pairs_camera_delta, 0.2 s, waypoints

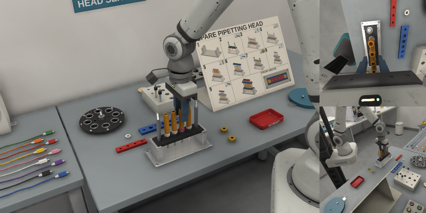R 67 24 960, 6 85 53, -44 -45 78, 32. Base. Camera 665, -6 -85 -52

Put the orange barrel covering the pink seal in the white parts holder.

position x=+0 y=+0 z=+0 grip=-21 | base forward=+0 left=+0 turn_left=+0.0
